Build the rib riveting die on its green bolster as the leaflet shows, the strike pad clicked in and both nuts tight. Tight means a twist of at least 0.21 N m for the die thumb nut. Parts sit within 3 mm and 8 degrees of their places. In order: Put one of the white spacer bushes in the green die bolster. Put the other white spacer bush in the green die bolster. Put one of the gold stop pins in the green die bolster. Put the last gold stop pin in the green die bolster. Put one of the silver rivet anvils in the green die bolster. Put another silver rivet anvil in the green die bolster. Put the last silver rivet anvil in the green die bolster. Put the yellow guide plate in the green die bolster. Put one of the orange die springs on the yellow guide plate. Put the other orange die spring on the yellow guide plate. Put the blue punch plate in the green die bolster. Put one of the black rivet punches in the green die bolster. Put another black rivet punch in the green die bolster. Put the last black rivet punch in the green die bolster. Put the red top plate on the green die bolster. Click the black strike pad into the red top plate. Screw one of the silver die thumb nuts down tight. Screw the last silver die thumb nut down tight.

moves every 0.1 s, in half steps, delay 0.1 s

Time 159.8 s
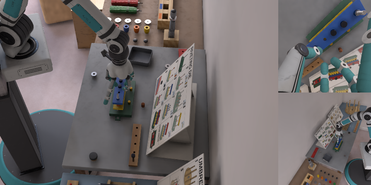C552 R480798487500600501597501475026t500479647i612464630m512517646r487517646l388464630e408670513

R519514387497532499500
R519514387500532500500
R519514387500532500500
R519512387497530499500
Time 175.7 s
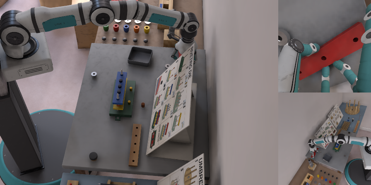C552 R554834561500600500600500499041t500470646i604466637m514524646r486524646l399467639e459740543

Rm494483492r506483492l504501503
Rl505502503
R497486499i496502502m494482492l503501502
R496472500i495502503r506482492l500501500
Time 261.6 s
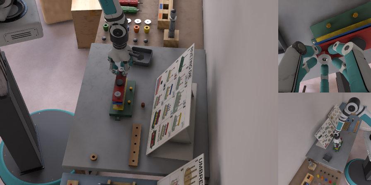C552 R478804522500600500402500479034t500475647i524492647m515520647r485521647l476492647e443646524

R497498499500412500500
R497498499500398500500
R499498498500396500500
R499500498502396499500
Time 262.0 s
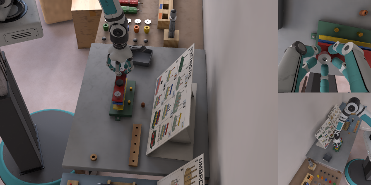C552 R478804522500600500439500421034t500475647i524492647m515520647r485521647l476492647e442646524

R498500501502396499500
R497498499500396500500
R497498499500394500500
R497498499500394500500
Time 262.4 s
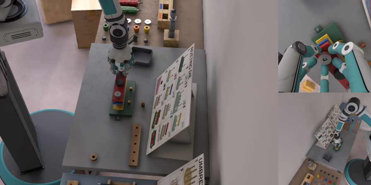C552 R477804522500600500513500401034t500475647i524492647m515520647r485521647l476492647e443646524

R499498498500396500500
R500498500500396500500
R498498501500396500500
R497500499500396500500
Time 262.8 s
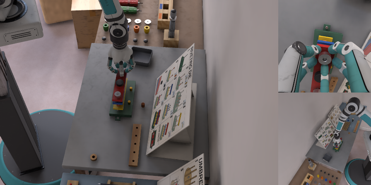C552 R478804522500600500579500438034t500475647i524492647m515520647r485521647l476492647e442646524

R499498498500396500500
R499498498500396500500
R497498499500396500500
R497500499500396500500
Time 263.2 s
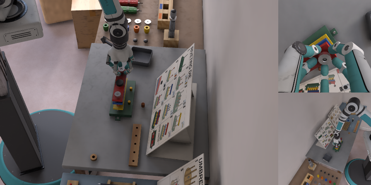C552 R478804522500600500599500511034t500475647i524492647m515520647r485521647l476492647e442646524

R498498501500394500500
R500498500500394500500
R499498498500396500500
R497498499500396500500
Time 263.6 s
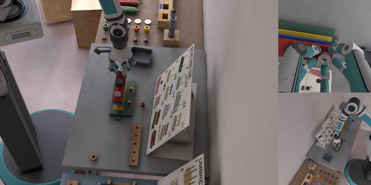C552 R478804522500600500563500578034t500475647i524492647m515520647r485521647l476492647e443646524

R497498499500396500500
R497498499500396500500
R499500498500396500500
R499500498500396500500
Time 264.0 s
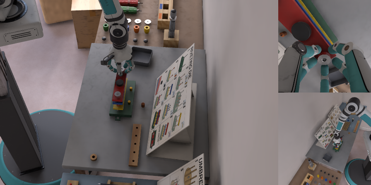C552 R478804522500600500490500599034t500475647i524492647m515520647r485521647l476492647e443646524

R497498499500394500500
R498498501500394500500t500501500r500499500
R498498501500396500500t500504500i496501500m498497500r502496500l504501500
R499498498500396500500t500505500i495502500m497496500r503496500l505502500
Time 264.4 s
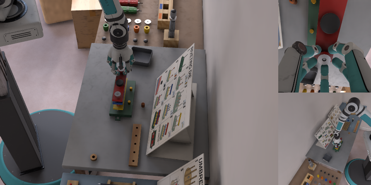C552 R478804522500600500423500563032t500476647i524492647m514520647r485520647l477492647e443646524

R499498498502412499500t500505500i495502500m497496500r504496500l505502500
R499498498502452499500t500505500i495502500m497495500r504495500l505502500
R497500499500502500500t500501500i495502500m497495500r504495500l505502500
R497500499500554500500t500500499i497501499m500499499r501499499l501500499
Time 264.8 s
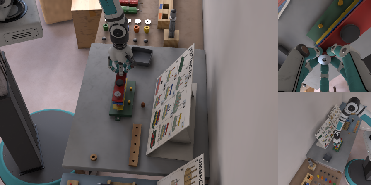C552 R478804522500600500405500532024t500480648i519494648m511516648r488516648l481494648e443646524

R497500499500590500500t500507496i492502495m495493495r506492494l509503495
R497500499500604500500t500514493i484506490m490487490r510485489l517505490
R498498501500606500500t500518490i478509485m486482486r514479484l524507485
R497498499500606500500t500517491i479509486m486483487r513479485
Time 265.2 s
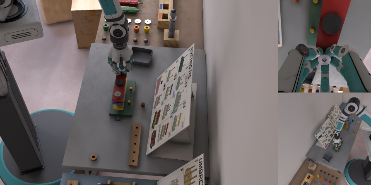C552 R478805522500600500449500586021t500481646i517493646m511514646r490516646l482495647e443646524

R497498499500604500500r512479486l523505486
R497498499500604500500i480509487r511479486
R497498499500604500500r511478486
R497496499500604500500
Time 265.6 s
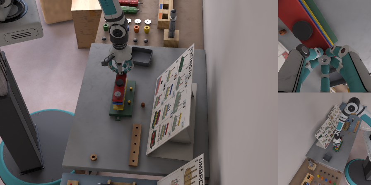C552 R478805522500600500524500597021t500482646i517494646m510515646r490516647l482495647e443646524

R499496498500606500500
R499498498500606500500
R499498498500604500500
R499496498500604500500
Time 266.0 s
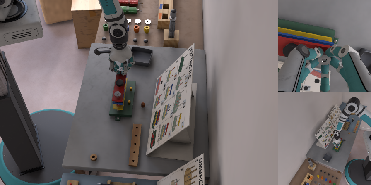C552 R478805522500600500585500552021t500482646i517494646m510515646r490516647l482495647e443646524

R499496498500606500500
R499498498500606500500i481509487r511477485l524505485
R497498499502604499500
R496496497502604499500
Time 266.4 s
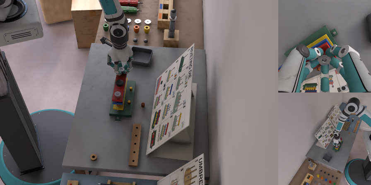C552 R478805522500600500597500477021t500482646i517495646m510515646r489516647l482494647e443646524

R496496497500606500500
R496498497500606500500
R496498497500604500500m488482487r510477485
R496496497500604500500
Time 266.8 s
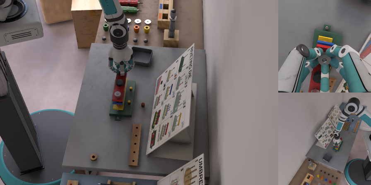C552 R478805522500600500553500415021t500482646i517495646m510515646r489516647l482494646e443646524

R496496497500604500500
R496498500502606499500
R496496500502606499500
R496496500500604500500
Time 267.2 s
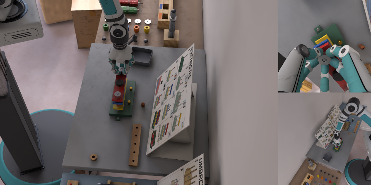C552 R478805522500600500478500403021t500482646i517495646m510515646r489516647l482494647e443646523

R496498500500604500500
R496496500500604500500
R496496500500606500500i481510487m489483488r510477485
R496496500500606500500
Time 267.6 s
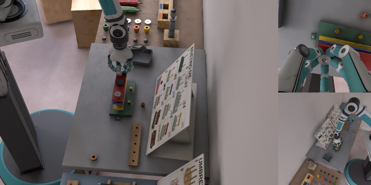C552 R478805522500600500416500446021t500481646i517495646m510515646r489515647l482494647e443646523

R496496500500584500500t500509496i489506494m494490494r506487493l514504493
R496496502500544500500t500501500i499500500m499499500r501499500l501500500
Rt500499500i501500500m500501500r500501500l499500500
Ri500500499
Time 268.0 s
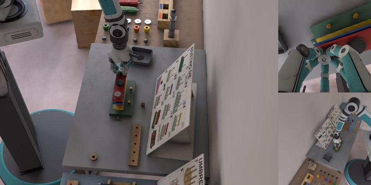C552 R478805522500600500401500483024t500480647i519493647m511516647r489517647l481494647e443646524

Rt500500499i500501499m500501499r499500499l500500499
Rt500500499i500500499r499500499l499500499
Rt500496499i503500499m502503499r497503499l496498499
Rt500495499i505499499m504505500r497504500l495498500
Ri505499500m503504501
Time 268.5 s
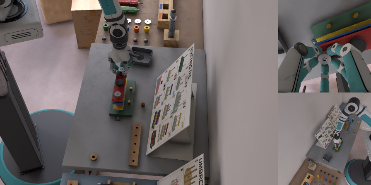C552 R477805522500600500402500482031t500476646i522493646m513519646r486519646l478493646e443646524

R499498498i503499501m502502501
Rt500500501r499500500
hold
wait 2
R497500499500456500500
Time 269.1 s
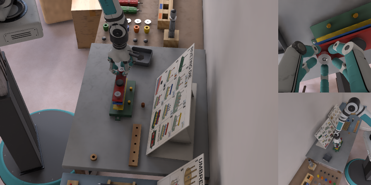C552 R478805522500600500402500482035t500474647i525492647m515521646r485520647l476492647e443646524

R497500499500414500500
R499498498500398500500
R499498498500396500500
R498498501500394500500
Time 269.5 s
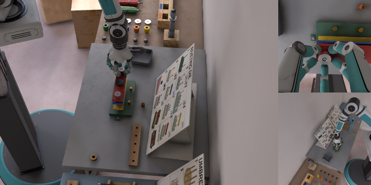C552 R478805522500600500429500430035t500474647i525492647m515521646r485520647l476492647e443646524

R498498501500396500500
R499498498500396500500
R499498498500396500500
R497498499500396500500
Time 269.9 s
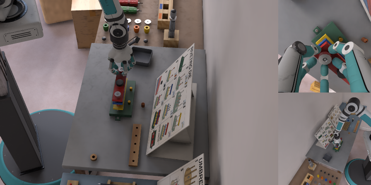C552 R478805522500600500499500400035t500474647i525492647m515521646r485520647l476492647e443646524

R497498499500396500500
R497498499500394500500
R499500498500394500500
R499500498500396500500
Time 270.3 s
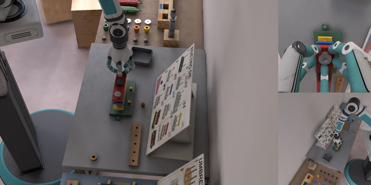C552 R477805522500600500570500428035t500474647i525492647m515521646r485520647l476492647e443646524

R497498499500396500500
R498498501500396500500
R498498501500396500500
R499498498501396502500
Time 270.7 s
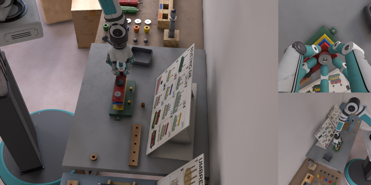C552 R478805522500600500600500498035t500474647i525492647m515521646r485520647l476492647e443646524

R499498498500396500500
R497500499500396500500
R498498501500394500500
R498498501500394500500
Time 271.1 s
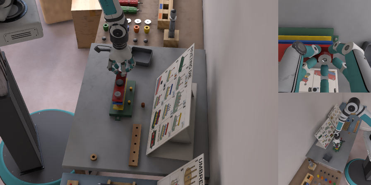C552 R477805522500600500573500569035t500474647i525492647m515521646r485520647l476492647e443646524

R499498498500396500500
R497498499500396500500
R499498498500396500500
R499498498500396500500
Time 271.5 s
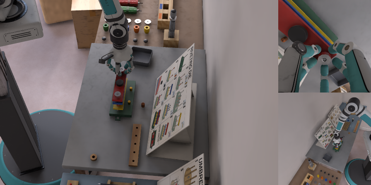C552 R477805522500600500503500600035t500474647i525492647m515521646r485520647l476492647e443646524

R497500499500396500500
R497500499500396500500
R497498499500394500500t500504500i497501500m499498500r502498500l503501500
R500498500502394499500t500506500i495502500m498496500r503496500l505502500
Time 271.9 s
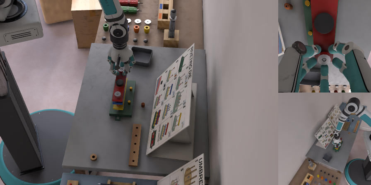C552 R477805522500600500432500574035t500474647i525492647m515521646r485520647l476492647e443646524

R500498500502406499500t500506500i495502500m497496500
R497498499500444500500t500506500i495502500m497496500r503496500l505502500
R497498499500490500500t500500499i495502500m497496500r503496500l505502500
R497500499500544500500i494502500m500499500r503496500l501500500
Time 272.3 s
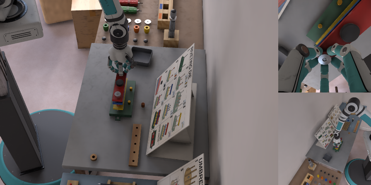C552 R478805522500600500404500528025t500480648i519494647m512517647r488516647l480494647e443646524

R497500499500586500500t500505498i496501498m498497498r502498498l504501498
R497500499500602500500t500512495i489504493m492491493r506491493l512504493
R497500499500604500500t500518492i481507487m488484489r510484488l520506488
R497498499500606500500t500519490i478507485m486482486r512481486l523506485
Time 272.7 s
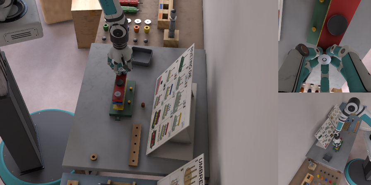C552 R478805522500600500437500578022t500481647i517494647m511516646r489516646l482494647e443646523

R497498499500606500500i479507486m487482487r512481487l522506486
R498496501500604500500i479506487m488481487
R498496501500604500500l521506487
R497496499500604500500
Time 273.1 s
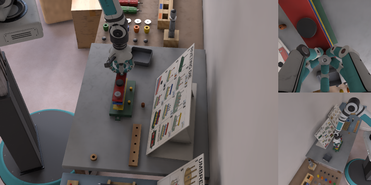C552 R478805522500600500510500599021t500482647i517495646m510516646r490515646l483494646e443646524

R497496499500606500500
R497496499500606500500
R497496499500604500500
R497496499500604500500m489481487r511480487l521507487
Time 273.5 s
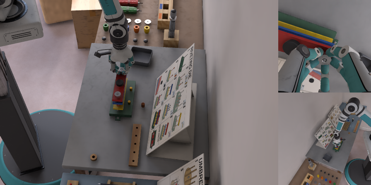C552 R478805522500600500571500570021t500482647i517495646m510516646r490516646l483494646e443646524

R497496499500606500500
R497496499500606500500
R497496499500604500500
R497496499500604500500
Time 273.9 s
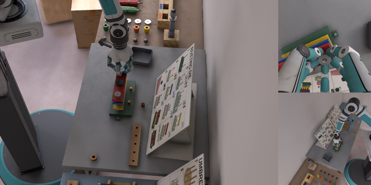C552 R478805522500600500600500490021t500482647i517495646m510516646r490516646l483495646e443646524

R497496499500604500500
R497496499499604498500
R497496499499606498500
R497496499500606500500
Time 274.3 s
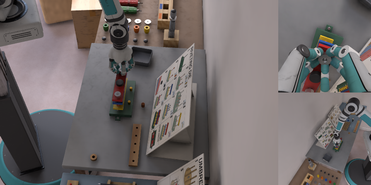C552 R478805522500600500564500423021t500482647i517495646m510516646r490515646l483495646e443646524

R497496499500604500500t500517491i478506486m489480487r510479487
R497496499500604500500
R497496499500604500500
R497496499500606500500
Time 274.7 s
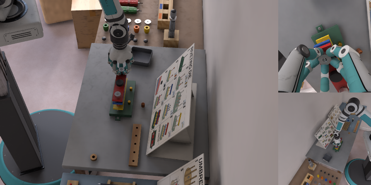C552 R478805522500600500501500400021t500482647i517495646m511516646r490515646l483494646e443646524

R497496499500606500500
R497496499500604500500
R497496499500604500500
R497496499500604500500
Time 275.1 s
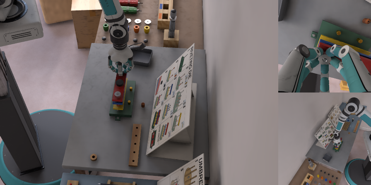C552 R478805522500600500431500428021t500481647i517495646m511515646r490515646l483494646e443647523

R497496499500592500500t500512494i485505492m493487493r506486492l514505493
R497496499498554501500t500503499i496501499m498497499r502497499l503501499
Rt500499500i501500500m500501500r500501500l500500499
Rl500500499
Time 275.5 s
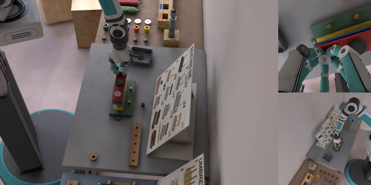C552 R478805522500600500402500482023t500480648i518494647m511516647r489515647l482493647e443646524

Rt500500499i500500499m500500499r500500499l500500499
Rt500500499i500500499m501501499r499500499l500500499
Rt500497499i503499499m503503499r498503499l497499499
Rt500495499i506498499m504505500r496505500l494499500
Ri505498500m503503501r497504501
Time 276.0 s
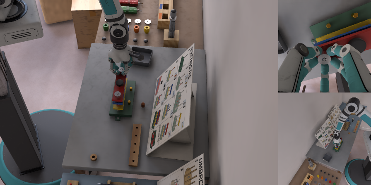C552 R477805522499600500402499482029t500477647i521493646m513518645r488518646l479493646e443646524

Rt500498500m501501501l498500501
hold
hold
Rt500501500
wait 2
R498498501502458499500
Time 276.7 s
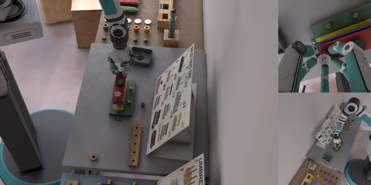C552 R478805522499600500402499482034t500475647i525492646m515520647r485521647l476492647e443646524

R498498501502414499500
R499498498500398500500
R499500498499396498500
R497500499500396500500
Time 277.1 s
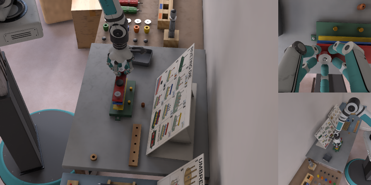C552 R478805522500600500422500437034t500475647i525492646m515520647r485521647l476492647e443646524

R497498499500396500500
R497498499500398500500
R497498499500398500500
R497498499500396500500
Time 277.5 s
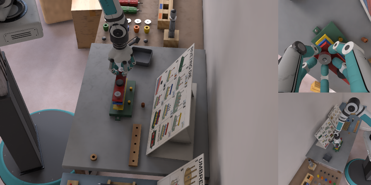C552 R478805522500600500497500400034t500475647i525492646m515520647r485521647l476492647e443646524

R499498498500396500500
R499498498500396500500
R497500499500396500500
R497500499500396500500
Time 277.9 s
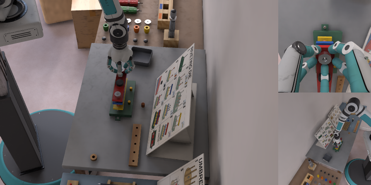C552 R478805522500600500568500427034t500475647i525492646m515520647r485521647l476492647e443646524

R498498501501396502500
R500498500501396502500
R499498498500398500500
R499498498500398500500
